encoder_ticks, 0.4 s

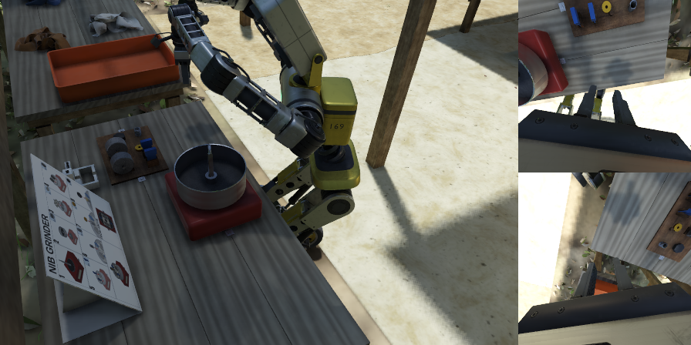R joints 131 49 -106 86 -65 107 -114, 440 -285 289, 0 0 -100, 48 88 0, 30. L joints 125 -5 -98 59 -54 99 -113, 429 -72 288, 0 0 -100, 5 -100 0, 30. Torso joints 279. Base. Camera 199 1154 990, -2 -74 -68, -100 -1 3
3535,2607,841,3029,1312,3267,748,30,3473,1990,929,2717,1436,3172,763,30,279,0,0,2048

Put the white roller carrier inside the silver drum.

3535,2607,841,3030,1311,3266,748,30,3474,1989,929,2716,1436,3173,763,30,279,29,4,2201
